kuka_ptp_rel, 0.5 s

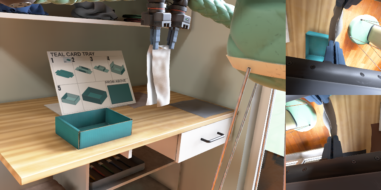R joints 41 58 -45 133 76 -98 -20, 562 -251 1140, 2 15 -99, 99 -12 0, 3. L joints 74 16 -84 114 76 -94 -1, 571 -161 1140, 0 -5 -100, -99 13 -1, 2. Torso joints 884. Base. Camera -83 670 1221, 62 -74 -25, -75 -65 7

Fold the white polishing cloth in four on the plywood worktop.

R: PTP_REL {A1 -3.64, A2 4.49, A3 0.83, A4 7.65, A5 0.16, A6 2.18, A7 3.92}
R: GRIP(0.0)
L: PTP_REL {A1 -1.18, A2 -1.08, A3 -0.83, A4 6.44, A5 -0.94, A6 -1.43, A7 7.32}
L: GRIP(0.0)
